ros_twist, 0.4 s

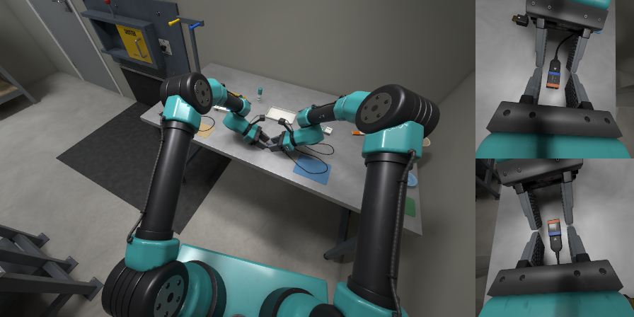R 670 -15 825, 8 78 -63, 99 -11 -1, 42. L 673 27 825, -9 -86 -50, -100 10 0, 42. Camera 43 17 1494, 60 14 -79, 23 -97 0

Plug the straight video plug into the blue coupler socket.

right_twist: {linear: {x: -0.006, y: -0.058, z: 0.083}, angular: {x: -0.02, y: 0.00, z: 0.00}}
right_gripper: {position: 0.060}
left_twist: {linear: {x: 0.007, y: 0.052, z: 0.082}, angular: {x: 0.17, y: -0.02, z: 0.00}}
left_gripper: {position: 0.060}
